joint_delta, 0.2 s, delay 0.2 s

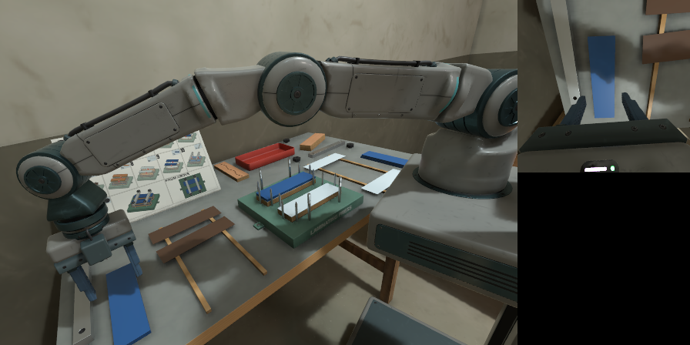R joints -54 74 -4 34 5 73 62, 493 574 70, -1 0 -100, -19 -98 0, 66. Torso joints 585. Base. Camera 61 612 404, 63 -65 -42, -75 -66 -10

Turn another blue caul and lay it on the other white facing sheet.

R500519497495504486528500 B500500500
